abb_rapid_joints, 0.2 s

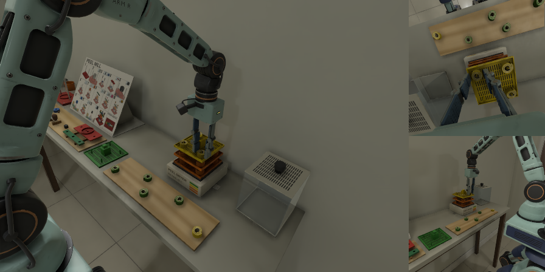R joints -2 23 -7 98 3 58 -6, 520 -32 972, 1 0 -100, 1 100 0, 39. Torso joints 314. Base. Camera 43 -376 1401, 69 49 -54, 62 -78 8
MoveAbsJ [-1.8,23.3,-6.9,98.4,3.0,58.2,-5.6], vmax, fine, tool0;
g_MoveTo 38.6;
Set_torso [313.8];
Set_base [0.0,0.0,0.0];

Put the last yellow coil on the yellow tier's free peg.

MoveAbsJ [-1.9,22.7,-6.9,97.8,2.9,59.3,-5.5], vmax, fine, tool0;
Set_base [-0.1,0.0,0.0];
